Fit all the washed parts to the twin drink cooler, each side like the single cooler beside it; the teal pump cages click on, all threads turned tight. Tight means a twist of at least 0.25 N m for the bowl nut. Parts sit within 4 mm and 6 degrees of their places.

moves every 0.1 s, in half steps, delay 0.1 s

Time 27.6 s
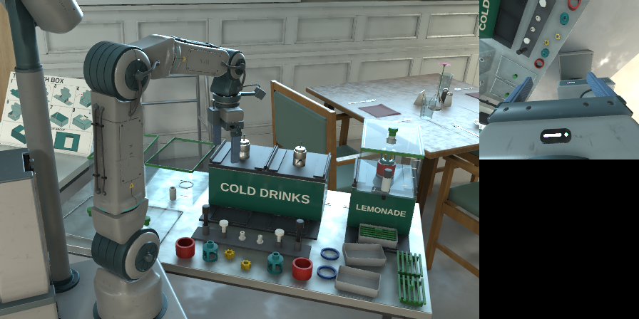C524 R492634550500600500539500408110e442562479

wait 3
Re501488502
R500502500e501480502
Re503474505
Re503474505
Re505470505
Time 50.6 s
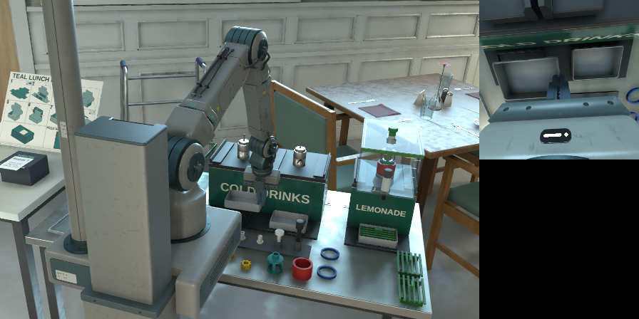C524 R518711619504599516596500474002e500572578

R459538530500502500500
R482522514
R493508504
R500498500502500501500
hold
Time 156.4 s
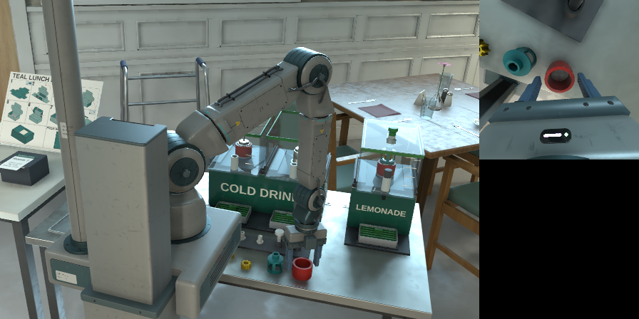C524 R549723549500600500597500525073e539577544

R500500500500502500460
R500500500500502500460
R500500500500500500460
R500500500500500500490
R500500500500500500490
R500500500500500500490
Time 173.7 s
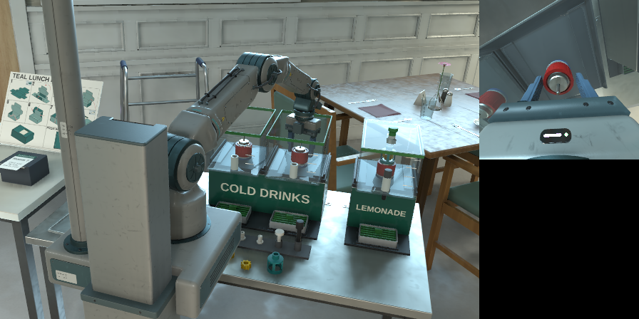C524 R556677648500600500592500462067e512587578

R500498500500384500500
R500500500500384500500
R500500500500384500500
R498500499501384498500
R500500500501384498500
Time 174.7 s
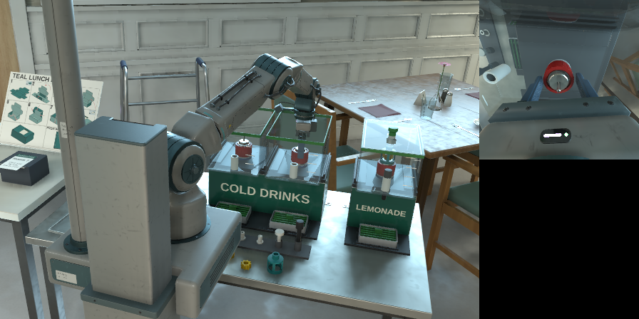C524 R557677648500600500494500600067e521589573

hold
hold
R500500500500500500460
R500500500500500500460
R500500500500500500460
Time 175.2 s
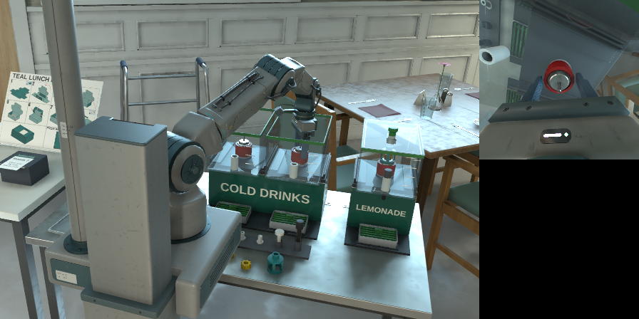C524 R556677648500600500481500598057e521589573

R500500500500500500490
R500500500500526500490
R500500500500568500490
R500500500500602500500
R500502500500614500500
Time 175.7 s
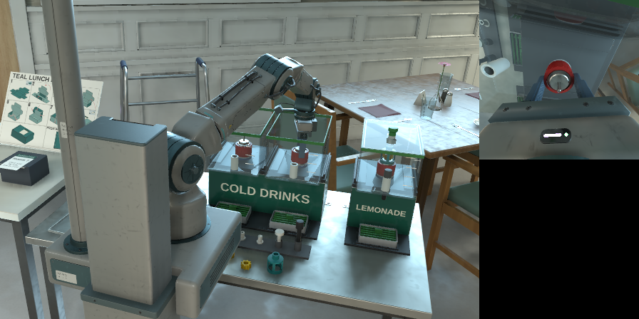C524 R556677648500600500521500598057e519588574

R500502500500616500500
R499502502499616502500
R499502502499616502500
R501502502499616502500
R501502502499616502500
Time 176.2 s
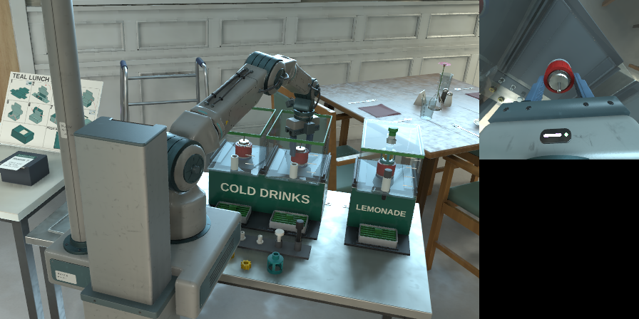C524 R556677648501600500594499534057e515587577

R501502502501616502500
R503502503501616502500
R503502503501618502500
R503502503501618502500
R503502503501616502500
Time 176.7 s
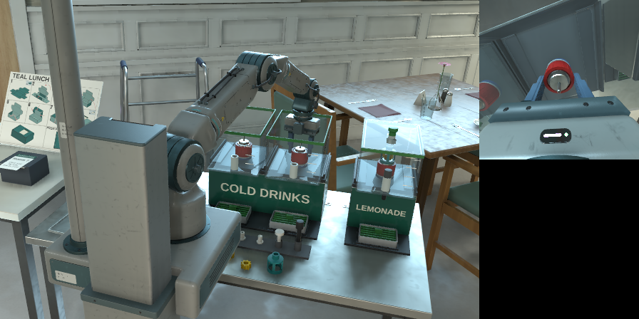C524 R556677648501600500578499437057e510587580

R503502503502616501500
R505502503502616501500
R506502502502616501500
R506502502502616501500
R506502500502618501500
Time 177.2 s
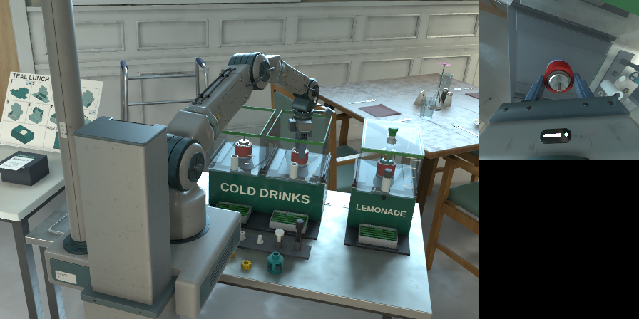C524 R556677648500600500488500401057e506588583

R506502500500618500500
R506504500500616500500
R505504497500616500500
R505504497500616500500
R505504497500616500500
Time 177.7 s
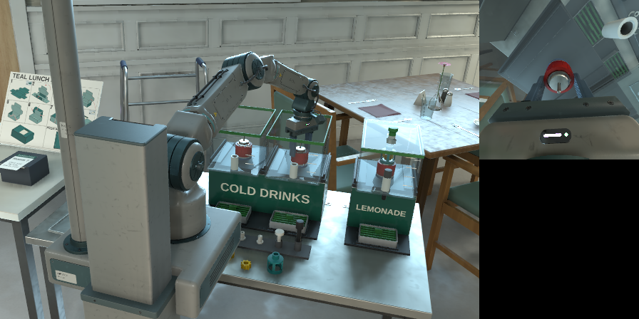C524 R556677649500600500409500458057e502590585

R505504497500592500500
R503504497498550499500
hold
hold
hold
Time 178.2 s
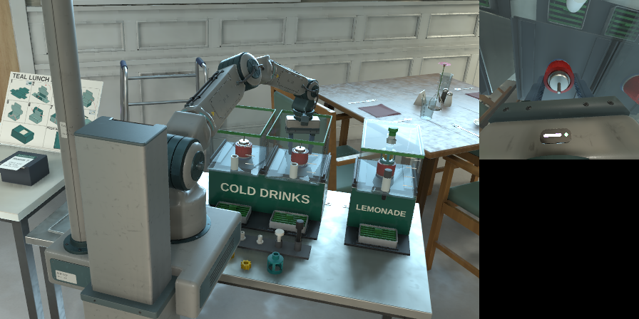C524 R556677649500600501400500499057e500591586

R503502495498500499510
hold
R502502499
R498500501500498500500
R498500501500474500500
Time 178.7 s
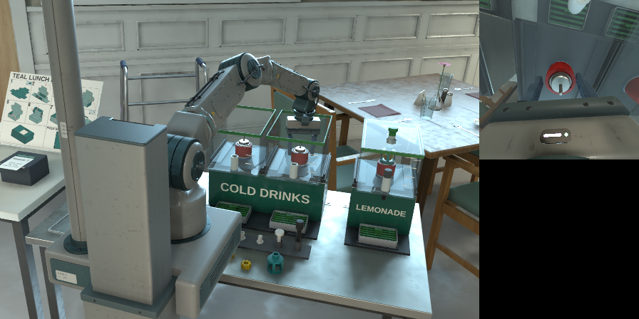C524 R557678648501600500400501499067e500591586

R498500499500432500500
R500500500500398500500
R500500500500386500500
R500498500500384500500
R501500498500384500500
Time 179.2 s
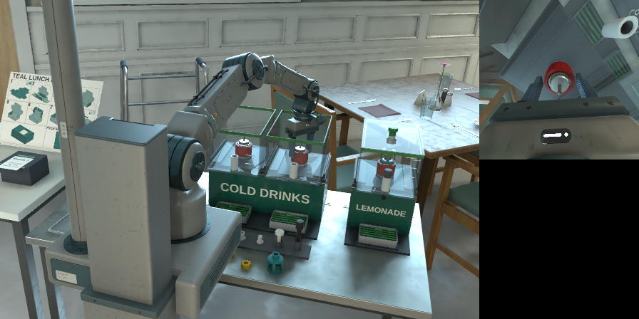C524 R556678648500600500431500427067e503589584

R501500498500384500500
R502500499500384500500
R502498501500384500500
R502498501501384498500
R500500500501384498500e510496494
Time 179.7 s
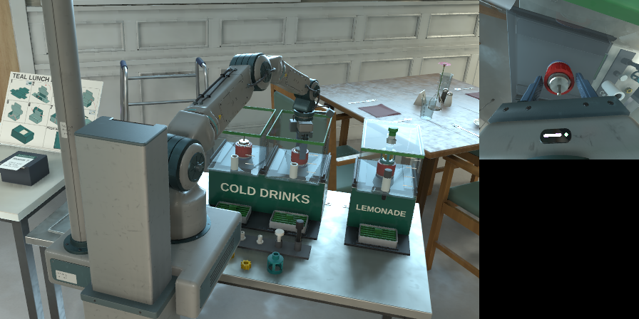C524 R557678648501600500526500403067e508588581

R498500499500384500500
R500500500500384500500
R502500501500384500500
R501500498500384500500
R498500499500384500500
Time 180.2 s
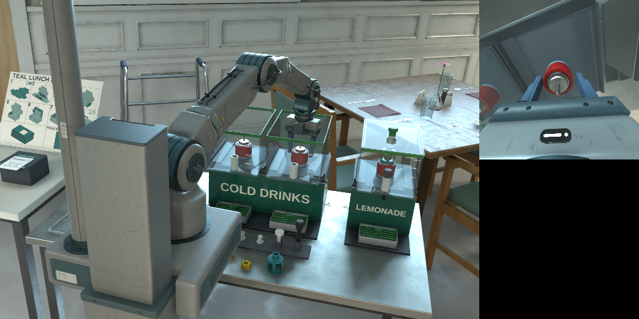C524 R557678648500600500596500471067e512588579

R500498500500384500500
R500500500501384498500
R500500500501384498500
R500500500501384498500
R500498500500384500500
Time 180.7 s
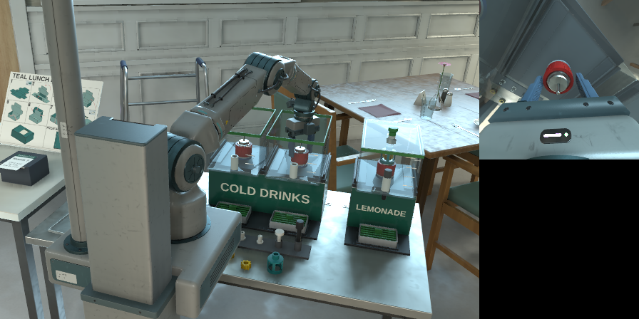C524 R556678648501600500575499567067e516588576

R501500498500384500500
R500500500500384500500
R500500500501384498500
R500500500501408498500
R500500500500452500500
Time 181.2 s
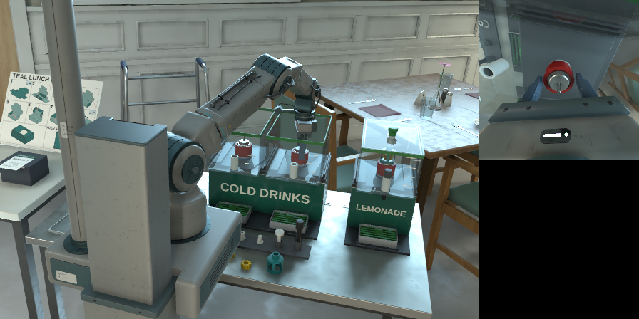C524 R556678648501600500488500599067e520589573

hold
R500500500
R501500498500500500460
R501500498500500500460
R500500500500500500460
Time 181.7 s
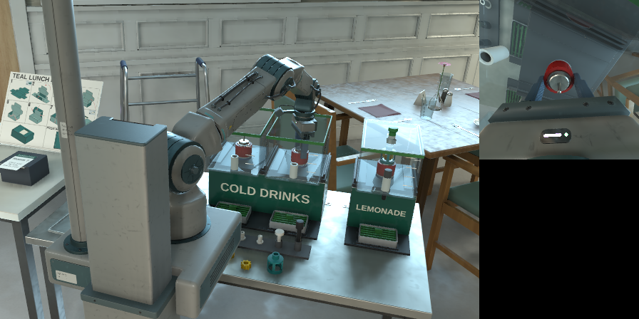C524 R556678648500600500481500598057e520589573

R500500500500500500490
R500500500500526500490
R500500500500568500490
R500500500500602500500
R500500500500614500500
R500500500500616500500
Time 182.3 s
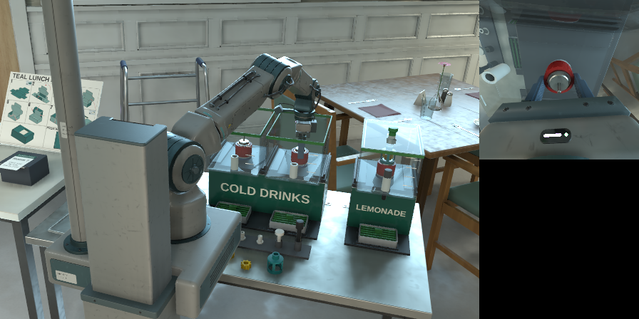C524 R556678648500600500531500595057e518588575

R499500502499616502500
R499500502499618502500
R501500502499618502500
R501502502499616502500
R501502502499616502500
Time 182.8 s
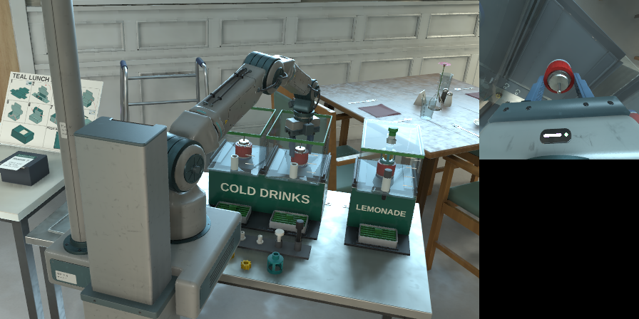C524 R556678648501600500597499523057e513587578

R503502503499616502500
R503502503499616502500
R503502503501616502500
R503502503501618502500
R505502503502618501500
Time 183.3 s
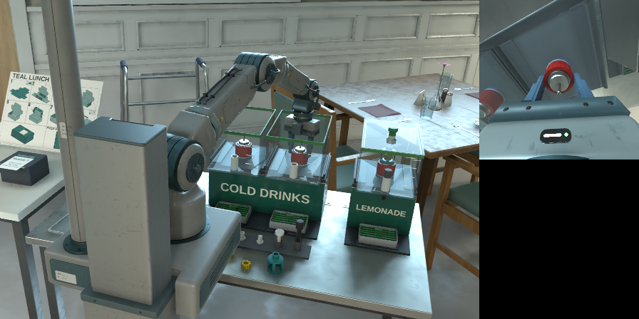C524 R556678648501600500571499430057e508588581

R505502503502618501500
R506502502502616501500
R506502502502616501500
R506502502502616501500
R506502500502618501500
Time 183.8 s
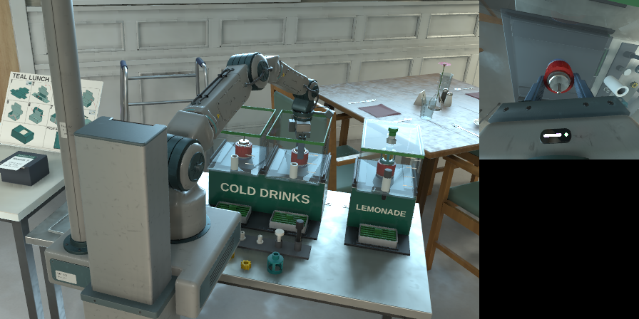C524 R556678648500600500477500403056e504589584

R506502500500606500500
R507502498500584500500
R505502497500560500500
R505502497500542500500
R505502497500528500500
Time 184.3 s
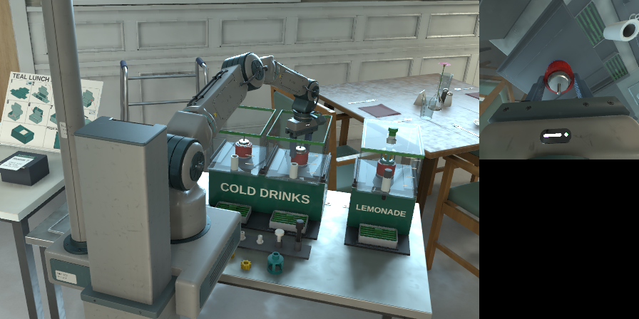C524 R556678648500600500417500444057e502590585

hold
hold
hold
R504502499499508498514
hold
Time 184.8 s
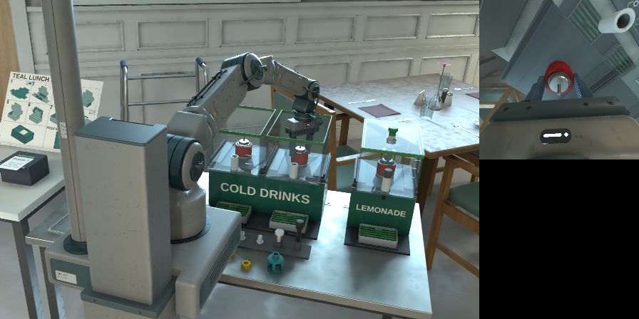C524 R556678648500600500414500450057e502590585

R500502500500504500500
hold
R498486499
R498464499
R496436493500496500500
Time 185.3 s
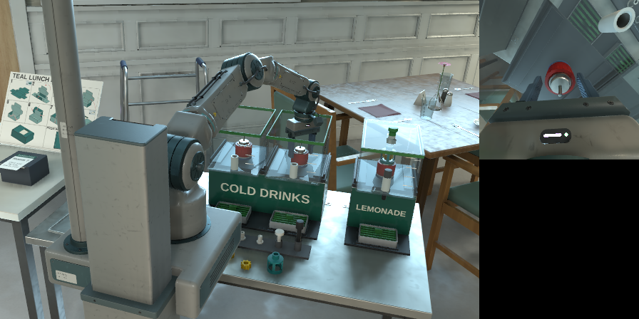C524 R556677648500600500412500452070e502589585

R491412479500490500500
R486400461500482500500
R478404442500474500500
R472416426498470499500
R466426418498466499500
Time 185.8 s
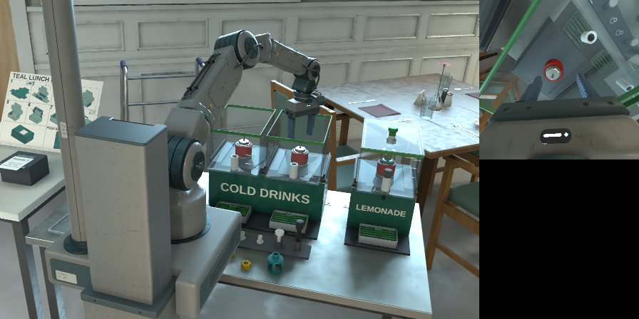C524 R553655639500600501420501440070e495566576

R462436411500464500460
R459448406500462500460
R457460406498460499460
R456474409498460499486
R458488416498460501500
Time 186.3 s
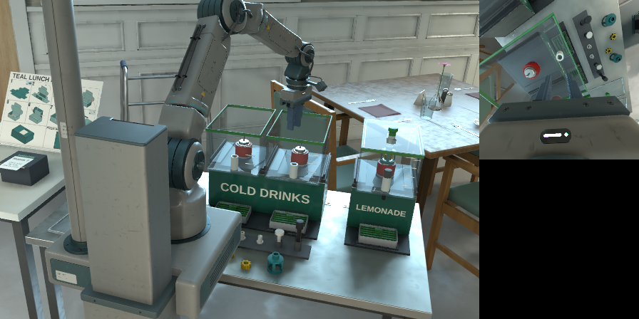C524 R543641617501600501444501417026e485543558

R462504419498460501500
R464518426500460500500
R464532434500460500500
R468546444500460500500
R471560453498460501500
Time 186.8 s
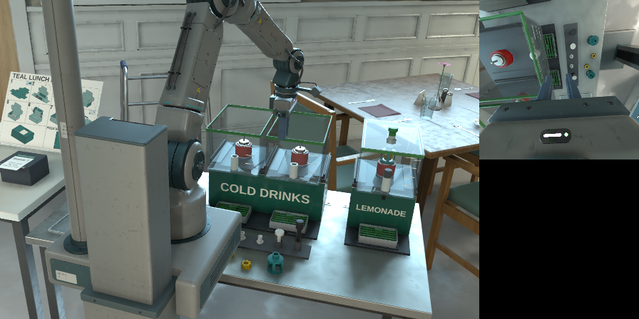C524 R533645598500600501476501403026e483535545

R475576462498460499500
R477588471500460500500
R479600480500462500500
R480606488500462500500
R481612493500464500500
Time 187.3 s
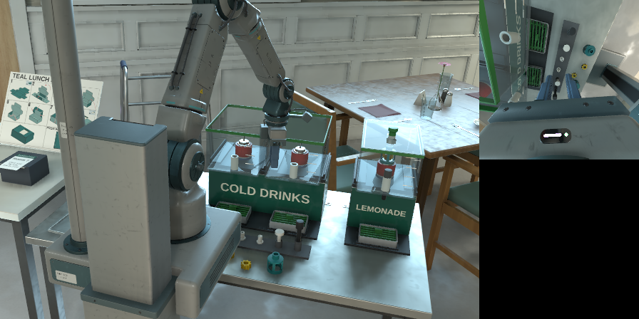C524 R527666590500600500511500401026e489540551

R483614495500466500500
R483614495500468500500
R483614495500470500500
R485612494500472500500
R487612494500476500500
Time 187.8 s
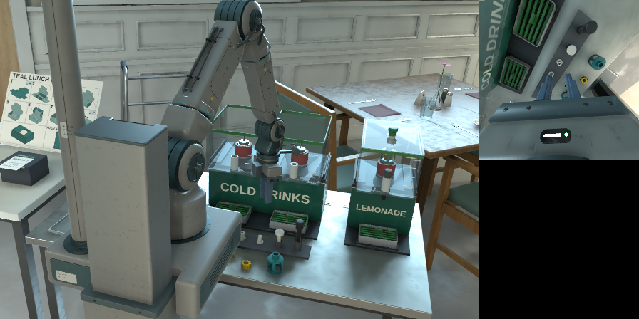C524 R522696588500600500539500408026e502557565

R491600495502482501500
R494578498
R498548499
R498522499
R500504500
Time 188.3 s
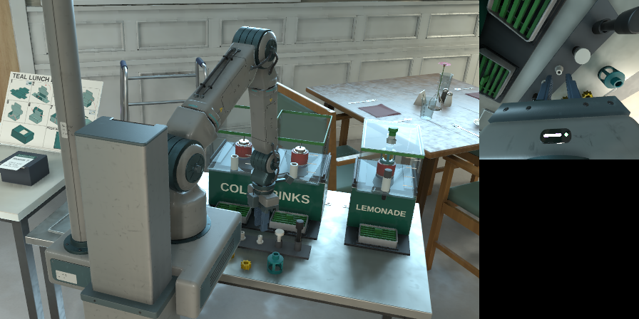C524 R521716587500600500548500413026e509571572

hold
hold
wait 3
R500518500
R500538500
R500546500
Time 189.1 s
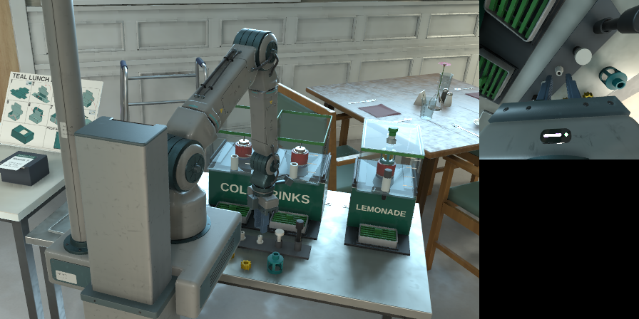C524 R521718587500600500548500412026e510574573

R500540500
R501524498
hold
R500500500
R498500499500500500474
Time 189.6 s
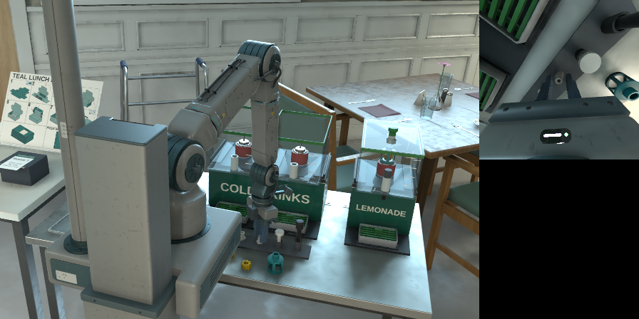C524 R521725587500600500548500412026e512579575

hold
R500500500
hold
hold
hold
hold
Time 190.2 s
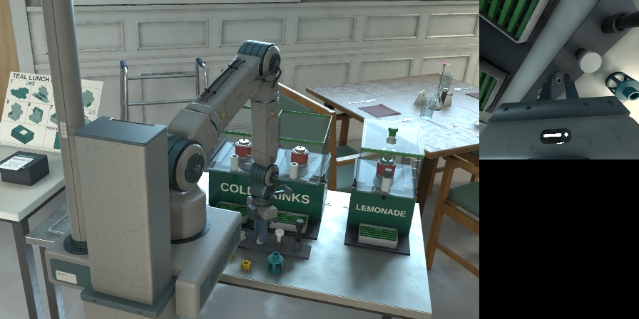C524 R521725587500600500548500412013e512579575

hold
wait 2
R500476500
R500450500
R503418503500498500500
R505402503498496499500
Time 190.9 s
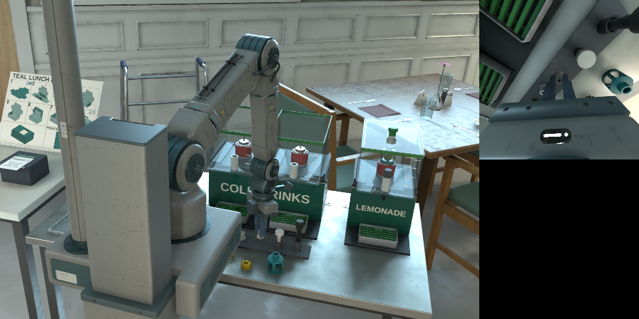C524 R521716587500600500549500413013e509571572

R511390511500492500500
R515388514500488500500
R522386518500484500500
R521388520498482499500
R523388523498482499500
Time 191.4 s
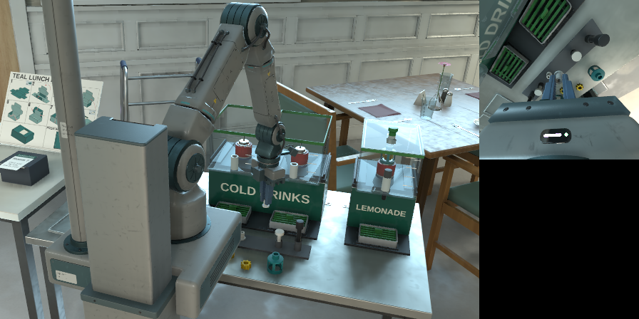C524 R525687591500600500558500418013e499550559

R523390523500480500500
R525390523500478500500
R524390525500478500500
R523390529500478500500
R527392532500476500500
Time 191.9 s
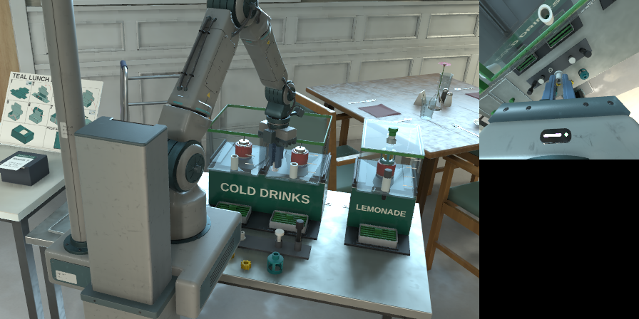C524 R531659598500600500572500431013e493539547

R531398539500474500500
R536410551500472500500
R541438569500472500500
R546470585500472500500
R547504595500474500500
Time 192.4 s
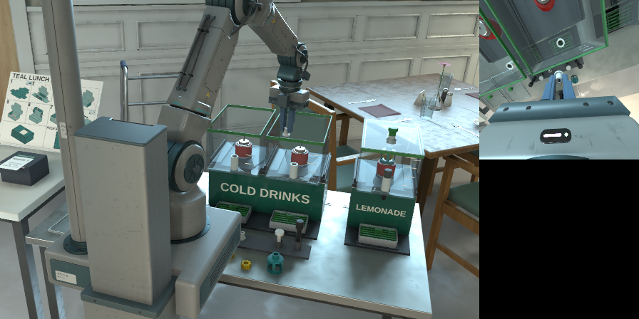C524 R540640612500600500587500450013e496541548

R545526601500478500500
R545538601500480500500
R546542599502482499500
R544546597502482499500
R540548591502484501500
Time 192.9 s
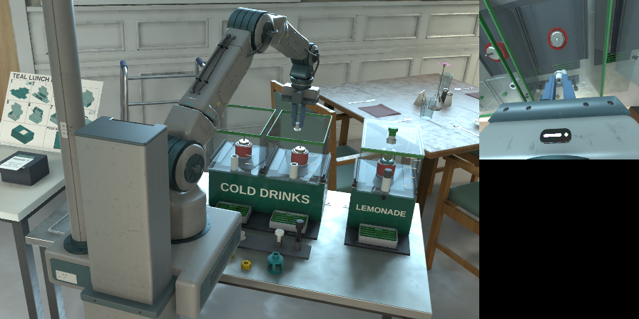C524 R552648637500600500594500466013e507562567

R531548570500488500500
R521542545502492499500
R509522519
R503508505
R502500501
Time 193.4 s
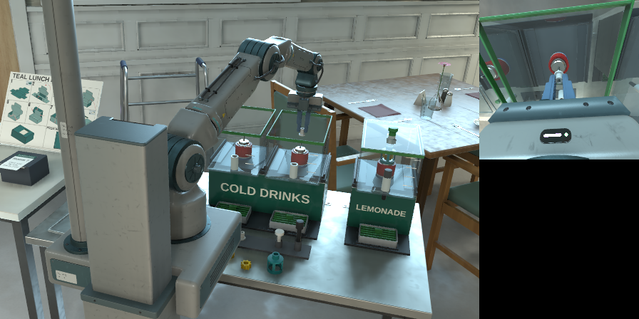C524 R556656648500600500596500473013e511578574

hold
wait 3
R498514499498500499500
R498530499
R498536499498500499500
R500530500
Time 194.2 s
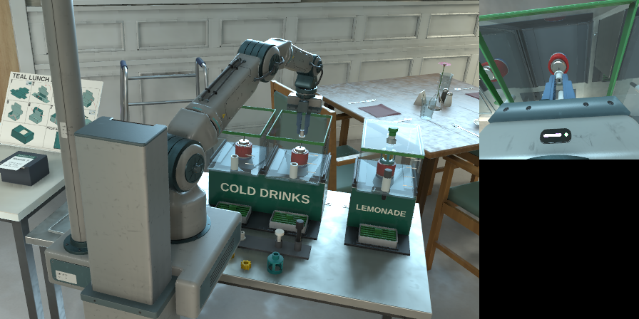C524 R556660648500600499596500473013e512580575

R500524500
R500526500
R500532500
R500528500
R500516500
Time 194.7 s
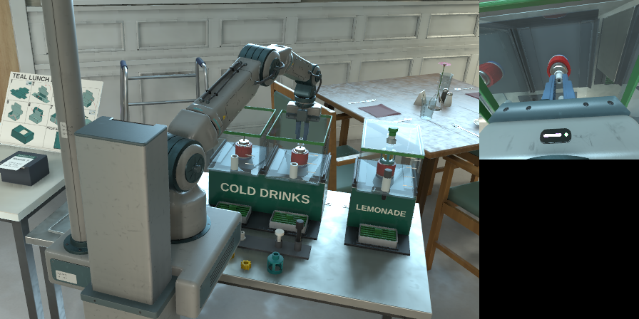C524 R556667648500600499596499473013e512583577

R500506500
hold
hold
R500500500500500500513
hold
hold
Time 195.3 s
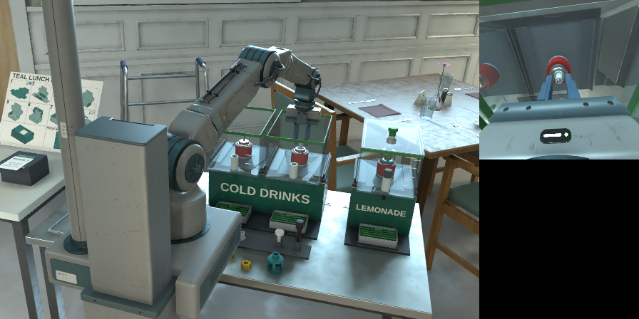C524 R556669648500600499596499473026e512583577

hold
R500488500
R501468498
R495448488
R481440470
R466438447
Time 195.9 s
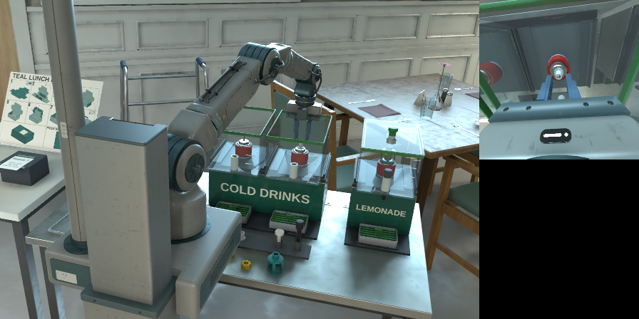C524 R556662646500600499596499473026e510576574

R453440427
R446444415
R445448411
R446452409
R442458408
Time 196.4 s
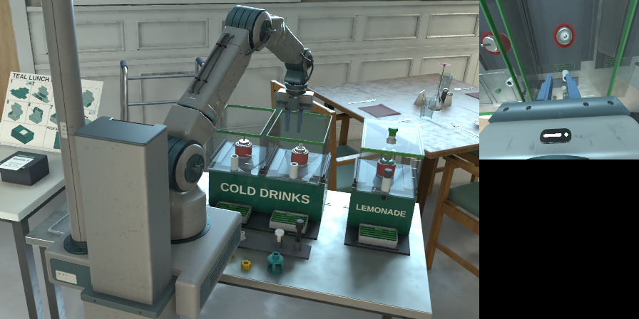C524 R543648627501600500596499472026e501549557

R439476411
R437502417
R443536429
R445568442
R452590456
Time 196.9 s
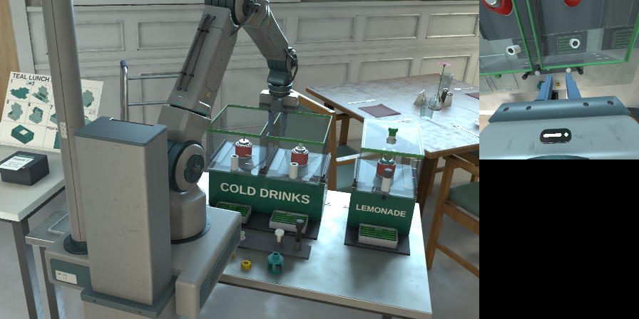C524 R528648606501600500596499472026e492537545

R455600465
R460604473
R461608475
R464608480
R466608480
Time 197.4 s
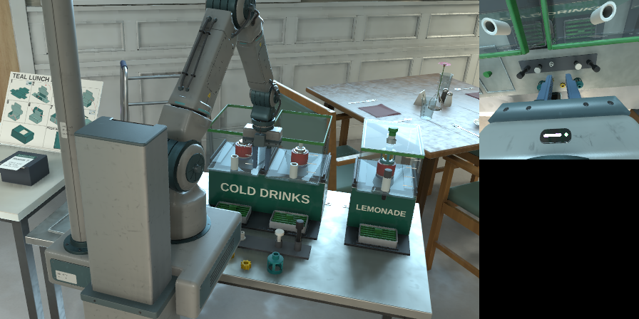C524 R518674598500600499596500472026e494544555

R464608480
R464608480502500501500
R467608483
R473608484
R478598488
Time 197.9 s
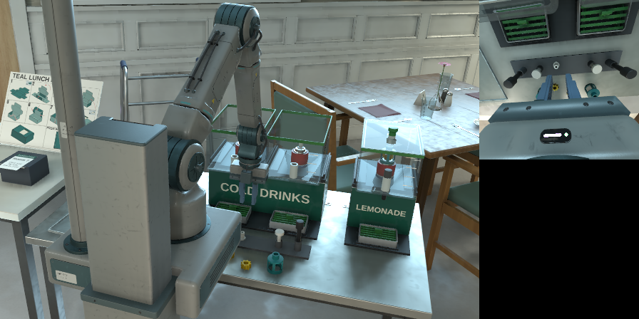C524 R509702594500600500596500473026e498561571

R488576493
R495548497
hold
R500504500
hold
